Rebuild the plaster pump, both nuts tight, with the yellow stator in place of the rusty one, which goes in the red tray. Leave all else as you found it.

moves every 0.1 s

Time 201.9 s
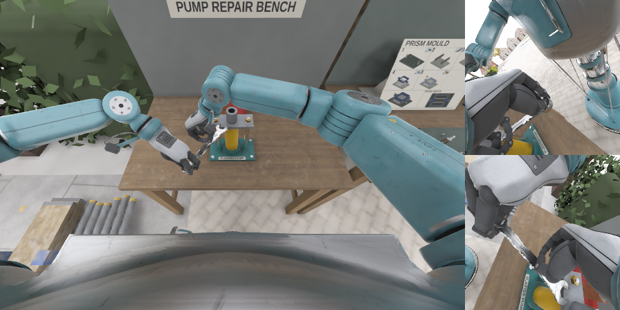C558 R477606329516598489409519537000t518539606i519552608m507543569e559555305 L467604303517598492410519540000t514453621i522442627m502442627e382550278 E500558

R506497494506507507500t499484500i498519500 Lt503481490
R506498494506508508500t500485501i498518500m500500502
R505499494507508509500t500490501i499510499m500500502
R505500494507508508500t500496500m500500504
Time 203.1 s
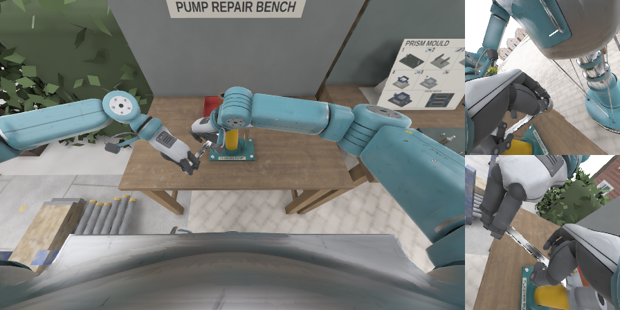C558 R479607326500600500414500551020t517523607i517571607m507544574e572561303 L466604303517598492410519540000t515453621i523442627m502442627e382550279 E500558

R500506500
R500506500
R500506499
R500505499
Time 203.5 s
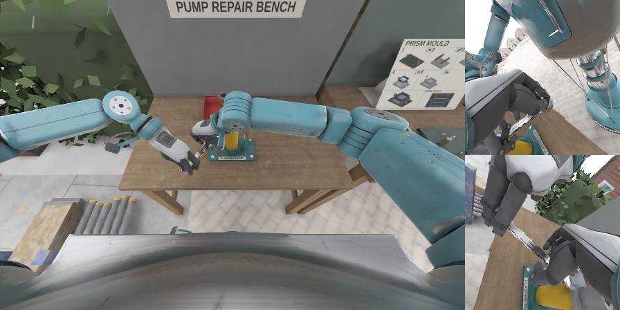C558 R479609326500600500414500551020t517523607i517571607m507544574e572562302 L466604303517598492410519540000t515453621i523442627m502442627e382550279 E500558

R500503500 Lt504480489i498517493
hold
hold
hold
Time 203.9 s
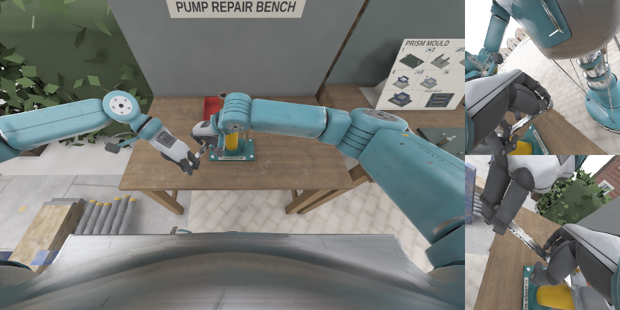C558 R479610326500600500414500551020t517523607i517571607m507544574e572562302 L467604303517598492410519540000t516453621i524442627m502442627e382550279 E500558

R499500501500499500500t500503499i500498500
R499500501500498500500t500505499i500495500
Lt505479489
Ri501495500
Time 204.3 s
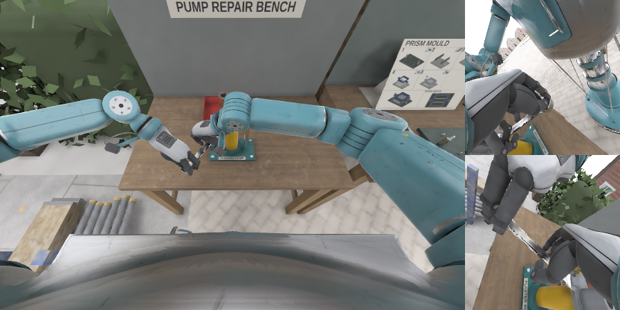C558 R479610327500600500413500550013t517527606i517567607m507544574e571562302 L466604303517598492410519540000t516453621i524442627m502442627e382550279 E500558

Ri501495500
R500500501t501501500i501495500
Rt500502500i500495500
Rt501503500i500501500
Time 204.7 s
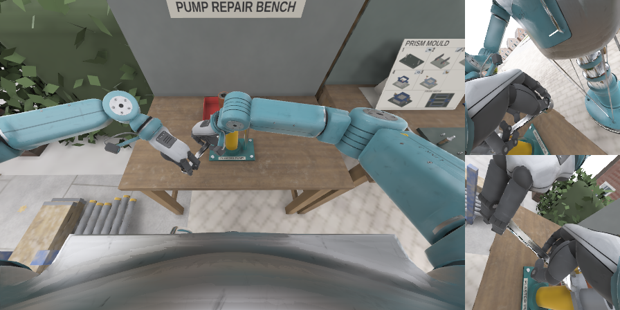C558 R479610327500600500413500550009t517529606i518562608m507544574e571562302 L466604303517598492410519540000t516453621i524442627m502442627e382550279 E500558

Rt500504500
Rt500499500i500498500
Rt500502499i501494498m500500498
Rt500504498i501492497m500500497
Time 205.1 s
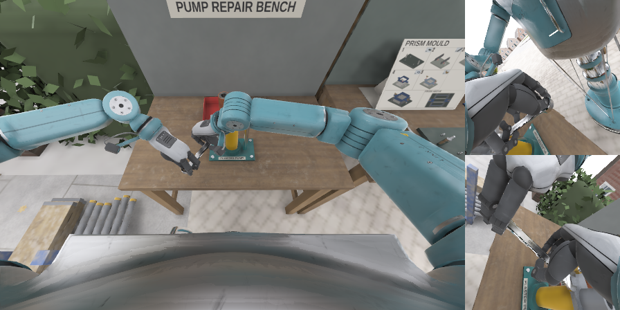C558 R479610327500600500413500550008t517530606i518561607m507544574e571562302 L467604303517598492410519540000t516453621i524442627m502442627e382550279 E500558

Rt501506498i501493497m500500497
Rt501507498i501493498m500500497
Rm500500497
Rm500500497
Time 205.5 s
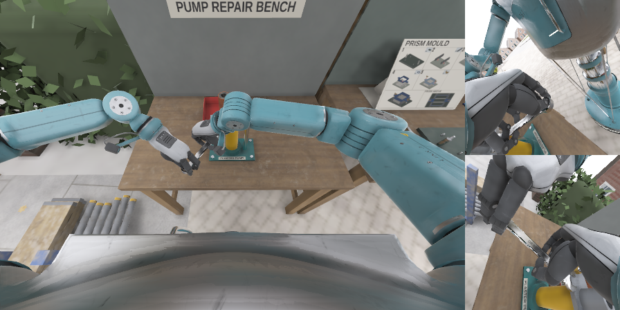C558 R479610327500600500413500550006t518531606i518561608m507544570e571562302 L466604303517598492410519540000t516453621i524442627m502442627e382550279 E500558

Ri501493497m500500497
Rm500500497 Lt506479489i496517493m502511494
hold
R500499500m500500497 L500500500502500499500
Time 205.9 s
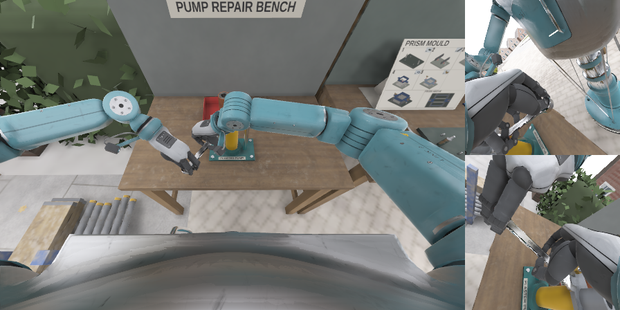C558 R479610327500600500413500550006t518531606i518561608m507544566e571562302 L467604303517598492410519541000t517453621i522442627m503442627e382550279 E500558

R500498499 L500500499503499498500t506476486i497520492m501513493
R500497499500497500500 L502500498503497499500t507473483i498522490m501514492
R501497498500494500500m500501498 L505500496503494499500t507470481i498524489m502515492
R502497498500490501500 L510500494502490499500i501525489
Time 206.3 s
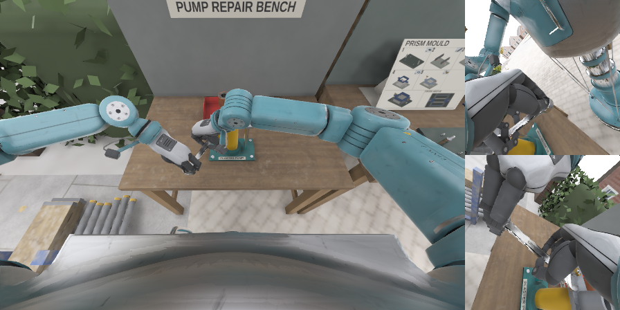C558 R479609326500600500410500544006t518531607i518561608m507544564e572561302 L468604302519598497409519536000t517453621i519441627m504443627e381550277 E500558

R503498497500487500500 L514499493501486500500t507471482m502515492
R504498498501486500500 L516499492500485500500m500516491
R505498499500485500500 L517499493500485500500
R505499501500485500500 L517499496500485500500
